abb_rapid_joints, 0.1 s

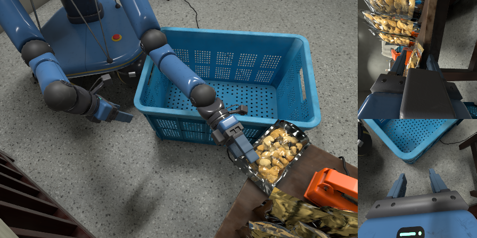R joints -27 50 65 34 -108 88, 576 169 374, -19 49 -85, 77 61 18, 60. L joints 22 40 63 1 -21 -91, 823 511 418, 92 36 -15, -14 -5 -99, 56. Torso joints 10. Camera 1017 312 1042, -50 5 -87, 17 98 -4
T_ROB_R: MoveAbsJ [-27.0,49.7,64.5,33.5,-107.5,87.9], vmax, fine, tool0;
T_ROB_R: g_MoveTo 60.0;
T_ROB_L: MoveAbsJ [21.8,39.9,62.7,0.7,-21.5,-90.8], vmax, fine, tool0;
T_ROB_L: g_MoveTo 55.6;
Set_torso [10.3];

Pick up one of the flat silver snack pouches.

T_ROB_L: MoveAbsJ [21.2,42.3,58.4,-3.8,-19.6,-86.4], vmax, fine, tool0;
